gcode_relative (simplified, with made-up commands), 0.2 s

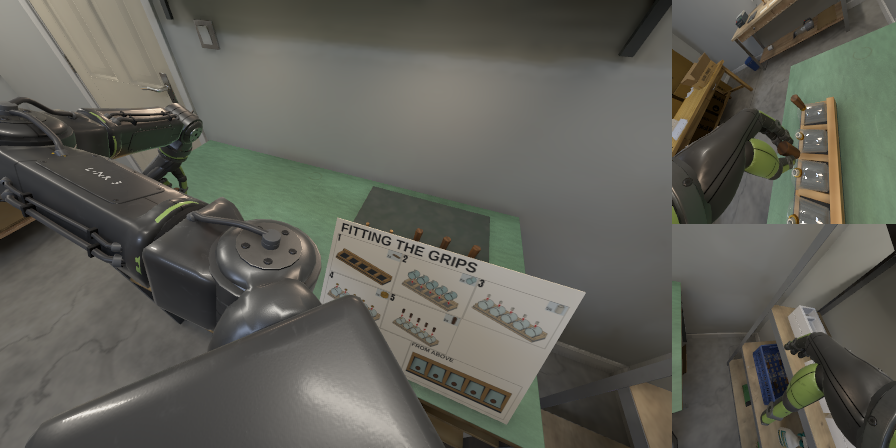R 505 -189 505, 0 0 -100, 100 0 0, 96, tips 15 -12 123, 21 106 124, 4 106 125, -13 107 122, -28 104 102. L -132 738 182, 2 0 -100, 96 -29 2, 13, tips 15 -32 125, 24 -61 126, 6 -59 125, -10 -43 56, -22 -42 51. Base. Head 66 46. Camera 52 76 615, 28 63 -72, 91 -41 0

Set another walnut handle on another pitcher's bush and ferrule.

T1 G91 G1 X-0.5 Y0.1 Z0.2
T2 G91 G1 X-31.9 Y11.0 Z2.3 A0.0 B0.1 C6.5 S0.1
T2 M100 (thumb) -0.3 -2.1 -1.0
T2 M100 (index) -0.1 1.0 -0.1
